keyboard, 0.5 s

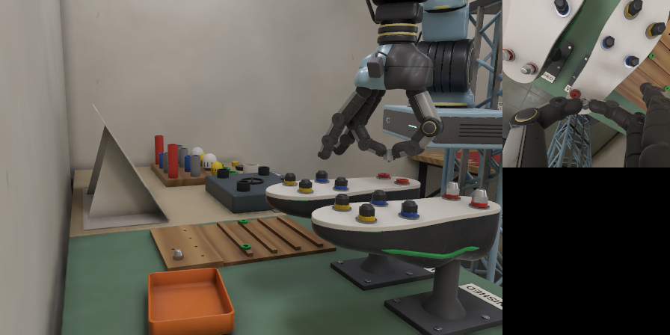R 229 103 703, 0 100 0, -79 0 61, 9, tips 0 -19 158, 30 101 173, 0 14 160, -30 104 173. Camera 316, 0 18 98, 100 -1 0

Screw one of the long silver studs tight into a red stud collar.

> d18 f7 s6 e6 x9
